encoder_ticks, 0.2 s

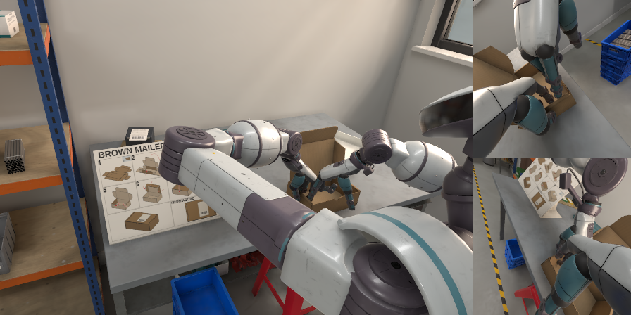R joints 74 53 -46 128 61 -81 23, 593 -148 104, -9 -7 -99, 78 62 -11, 85, tips 22 -14 152, 21 129 153, 8 54 93. L joints 121 24 -106 93 101 -52 -24, 694 -78 54, 0 21 -98, -3 98 21, 0, tips 26 -64 145, 35 -102 156, 4 -53 79. Torso joints 421. Base. Camera -126 542 800, 79 -35 -51, -38 -92 6
2888,2652,1521,3510,2743,1126,2307,85,22,-14,152,21,129,153,8,54,93,3423,2322,843,3111,3202,1462,1773,0,26,-64,145,35,-102,156,4,-53,79,421,0,0,2048

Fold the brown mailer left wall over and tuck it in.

2883,2653,1520,3509,2738,1132,2305,85,22,-13,152,21,129,153,8,54,93,3420,2320,844,3105,3210,1457,1768,0,29,-87,129,34,-87,155,4,-53,79,421,0,0,2048
